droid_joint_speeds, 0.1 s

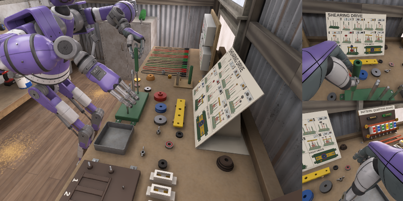R joints 46 89 -12 112 -114 52 -97, 539 -402 202, 38 43 -82, 75 -67 0, 96, tips 15 -12 123, 21 106 124, 4 106 125, -13 107 122. L joints 127 19 -90 112 51 -69 123, 510 -135 232, 10 -59 -80, -99 -14 -1, 4, tips 15 -34 124, 15 -61 125, 7 -45 63, -10 -43 56. Torso joints 406. Base. Camera 720 -895 529, -15 80 -58, 98 18 0

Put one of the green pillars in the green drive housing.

[0.00, 0.00, 0.00, 0.00, 0.00, 0.00, -0.01, 0.00, 0.000, 0.000, 0.000, 0.000, 0.000, 0.000, 0.000, 0.000, 0.000, 0.000, 0.000, 0.000, -0.02, 0.00, -0.10, 0.02, -0.09, 0.06, 0.08, 1.00, 0.000, 0.000, 0.000, 0.000, 0.000, 0.000, 0.000, 0.000, 0.000, 0.000, 0.000, 0.000, -0.001, 0.000, 0.000, 0.00]
